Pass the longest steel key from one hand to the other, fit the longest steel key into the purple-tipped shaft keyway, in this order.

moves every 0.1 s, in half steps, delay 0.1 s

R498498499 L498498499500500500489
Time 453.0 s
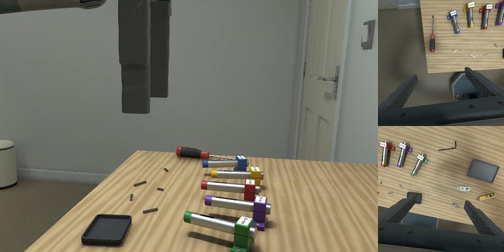C512 R490514342500600500495500400128e425457287 L480503485500600500495500400128e414448539

L496506491
L494518477500504500489
L491538457500508500500
L491560436500514500489
L487578421500518500500
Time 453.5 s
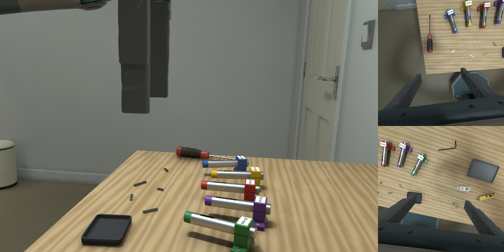C512 R490514342500600500495500400128e425457287 L479507481500600500492500400095e416449538

L486588409500522500489
L485594405500524500500e545536456
L484598403500526498489
L483600405500528498500
L485600407498530499488
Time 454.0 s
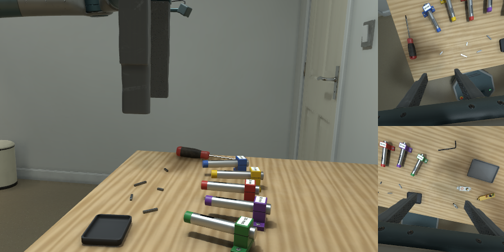C512 R490514342500600500495500400128e425457287 L477526463500600501476500403073e423455531

L484604409498532500500
L485606413498534500489e545556440
L486608417500538500500e544554436
L487610421500540498500
L487608431500542498500
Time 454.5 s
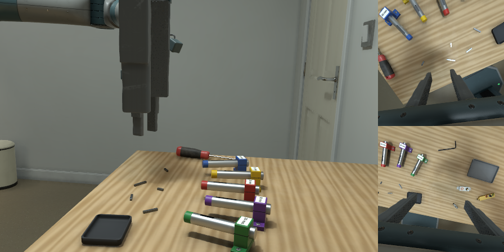C512 R490514342500600500495500400128e425456287 L474548445499600500454500411050e432466519

L491598445498542499500
L493584463498536499500
L495570479500526500497
L497546488500514500497
hold
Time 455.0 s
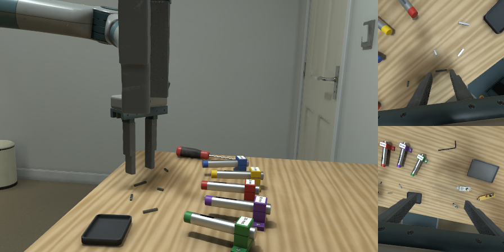C512 R490514342500600500495500400128e425457287 L473567436500600500433500426047e437477510

L498508499
hold
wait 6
L496496501
hold
hold
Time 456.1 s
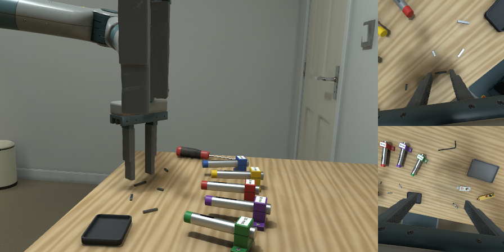C512 R490514342500600500495500400128e425457287 L473569435500600500432500426047e437479509

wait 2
L498502500
L498506500
L498514500500500498500
L498518500
L498520500
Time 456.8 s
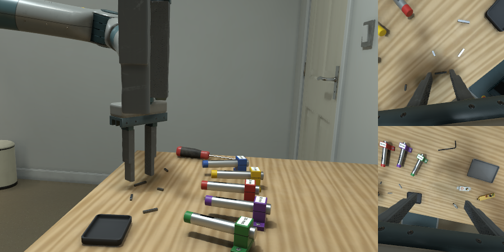C512 R490514342500600500495500400128e425457287 L473570436500600500432500426047e437480509

L500518500e502506493
L498516500
L498512500
hold
hold
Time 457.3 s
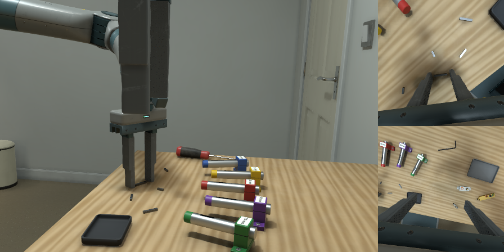C512 R490514342500600500495500400128e425457287 L473574436500600500432500426047e437481509

hold
L498498500500502500473
hold
hold
hold
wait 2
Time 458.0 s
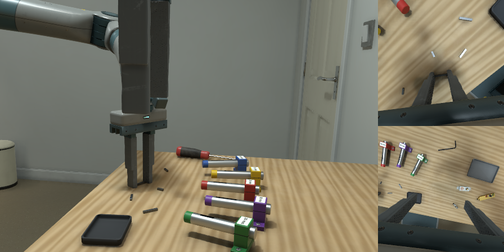C512 R490514342500600500495500400128e425457287 L473574436500600500432500427034e437481509

R494504518502500500484 L498482500498500499500
R491514539506498499468 L500466498495502497500
R487526573512496499500 L501454498486510493500
R484536601518494498484 L501450496479516489500
R481544622524494498500 L502452493471522484500
R479548635528492497485 L502452491469524481500
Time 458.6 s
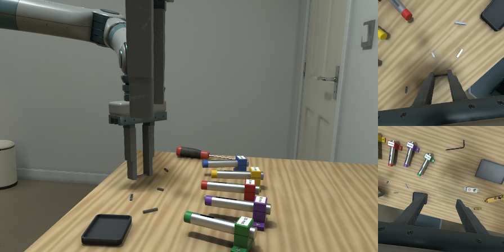C512 R488518351500600505496505400080e427460289 L473568435503600494429498430034e435479513

R478550637531492499500 L503456487468526479500
R477552640533490498484 L504458484466526479500
R476554638536490497500 L507460480466526479500
R478556637538490497484e512570532 L507464478466526479500
R479556635542488496500 L506468474466526479500
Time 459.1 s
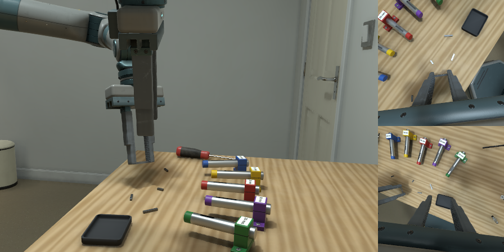C512 R485527376500597523502523403049e431471296 L474560433513596473418495443034e427479527

R479554633544488495484 L507468471466526479500
R481554624547488497500 L509472471466526479500
R484552613549488496497 L513474468466526479500
R486546596547488497500 L513478468469526481500
R488542577544488495500 L512480466471524482500
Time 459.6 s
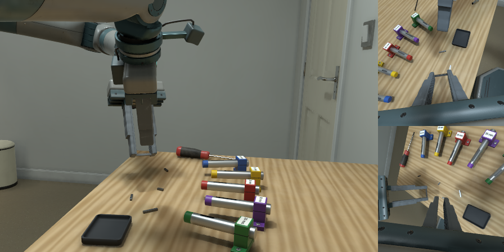C512 R481540406499585553511553416014e431488302 L476554427518583447407496462034e420484534

R491534558534490496500 L509484471476518485500
R495528540526494496500 L508488475481512488500
R496516526 L504492484
hold
hold
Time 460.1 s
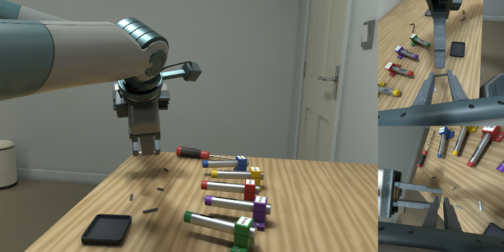C512 R480548418497571571517570431014e428503304 L479551422518571432403500475034e417489536

hold
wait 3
L497498497
R497496497 L497498495
hold
hold
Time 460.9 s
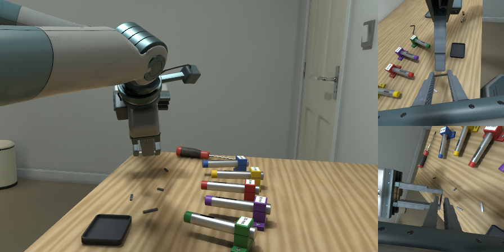C512 R480548419497570571517571431014e428504305 L479551421518570431403500475034e417489536

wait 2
R496500501
R497504505
R496510509502498501500
R498512511
R498510511
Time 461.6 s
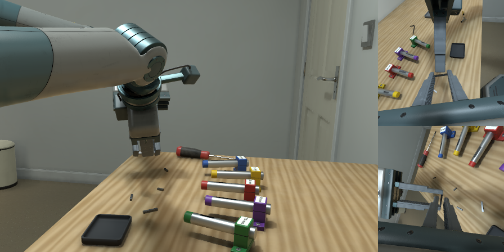C512 R479548419497570571517571431014e428504305 L479551421518570431403500475034e418489535

R498506509
R497504505
hold
hold
R498498499500500500486
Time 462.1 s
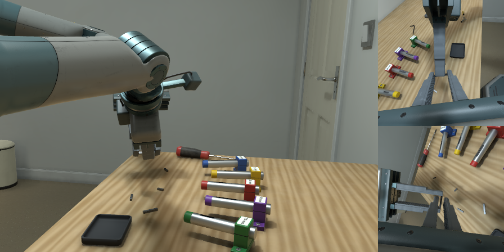C512 R479550421496569572518571432014e428506307 L479551421518570431403500475034e418489535

hold
hold
hold
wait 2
L498498499500502500510
hold
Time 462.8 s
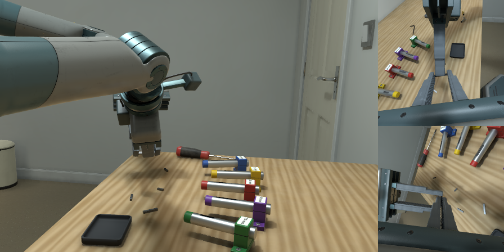C512 R479550421496569572517571432003e428506307 L479551421518570431403500475034e418489535

hold
hold
L495492505e500492502
L494482516
R498496499498502500500 L488466534
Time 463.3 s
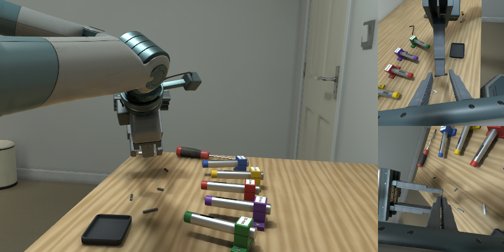C512 R479550421496570572517571432003e428506307 L479551421517570431403500476044e418489535

R499496496494504499500 L482450554
R506494490485510499500 L476438572
R517492484477516499500 L472430587
R529492474469520501500 L469434594500500500500
R541496467465522500500 L469440592
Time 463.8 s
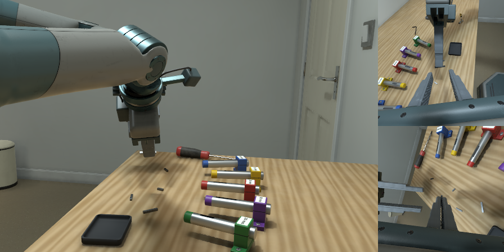C512 R480550420498573569515568428003e429502307 L476543431518570431403500475044e410484544

R556498460463524501500 L471452581e443472545
R569500452461526501500 L476464563
R575502447461526501500 L483476541
R581502445461526499500
R583506445461526499500
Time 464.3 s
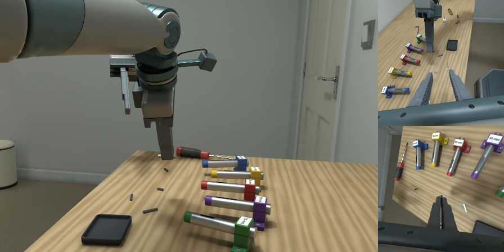C512 R492550412507588546500546411003e435490313 L471532448518570431403500475044e398478554

R585510444461526499500
R582514447461526499500 L498498499
R576516450461526499500
R568518457461526499500
R557520463463524499500
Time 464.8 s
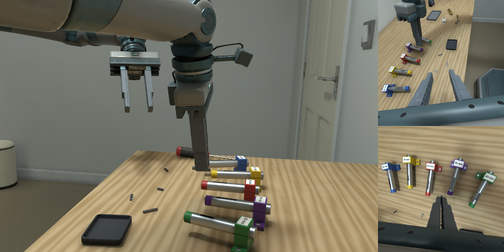C512 R508552402511597522484523404003e440481329 L471532450518570431403500475044e397478554

R544522471469520499500
R532526478477514499500 L498498499
R519524485
R508522490493500498500
R501516494
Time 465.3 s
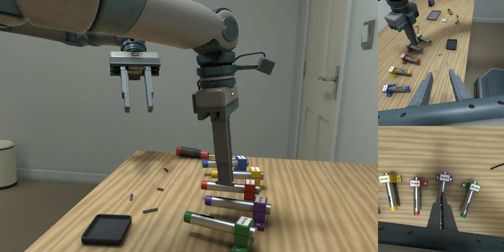C512 R519558396512599498470501405003e441480348 L471532450518570431403500476044e397478554

R497508497500496498500
hold
hold
hold
hold
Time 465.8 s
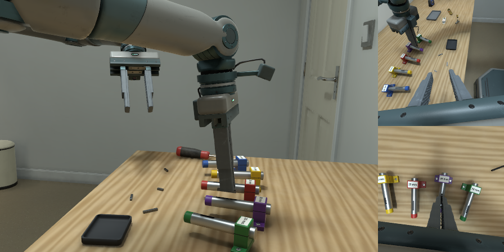C512 R519560395513599497472500404003e441481349 L471532450518570431403500475044e397478554

R498502499
R497508497
R496512499
R496512499
R496510499
R497506497
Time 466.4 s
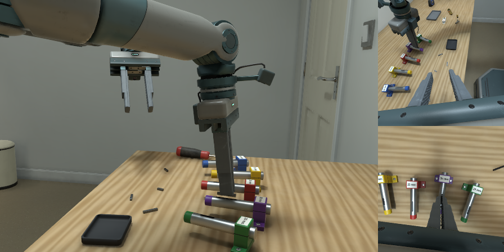C512 R519562396513599497472501404003e441482349 L471532450518570431403500475044e397478554

R497506497
R498504499
R496506499
R496506499
R496506499
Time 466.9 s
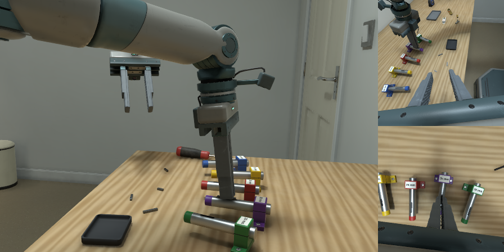C512 R519564395513599496472500404003e441483350 L471532450518570431403500476044e397478554

R498508499
hold
hold
hold
R498504499
R498502499500500500512
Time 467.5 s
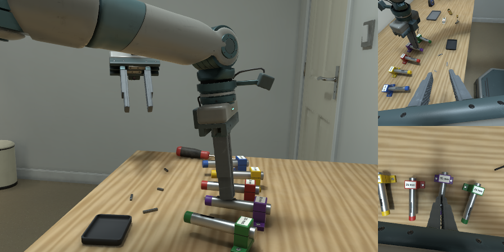C512 R519564395513599497472500404003e441484350 L470532450518570431403500475044e397478554

R498500499
hold
R495494497
R495492497
R495478497
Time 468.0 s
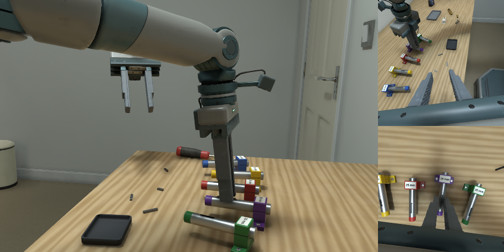C512 R520564396513599496472500404015e441484350 L471532450518570431403500475044e397478554

R495458495
R490424492
R483398488
R474386478
R466386471
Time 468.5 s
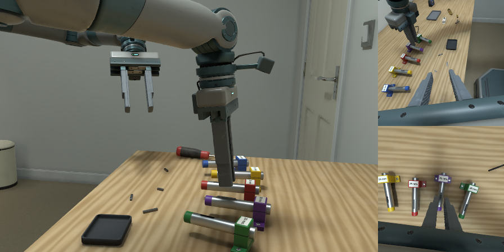C512 R519555395513599496472500404015e441478346 L471532450518570431403500476044e397478554

R466408469
R471432472
R479462482
hold
hold
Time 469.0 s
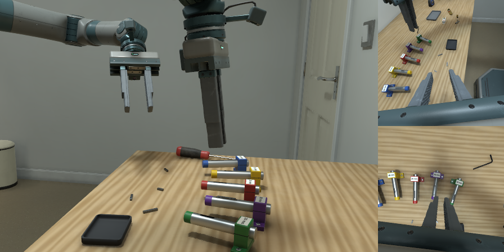C512 R513537390514599496472500404015e441468334 L470532450518570431403500476044e397478554

hold
hold
hold
hold
hold
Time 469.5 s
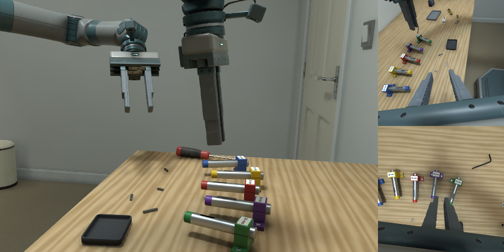C512 R513537390513599496472500404015e441468333 L471532450518570431403500475044e397478554

hold
hold
hold
hold
hold
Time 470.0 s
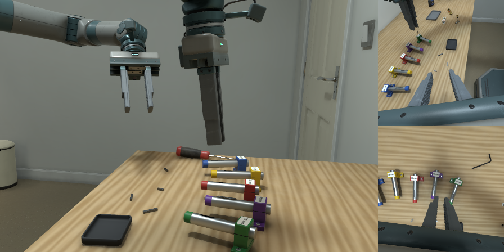C512 R513537390513599496472500404015e441468333 L471532450518570431403500476044e397478554

done
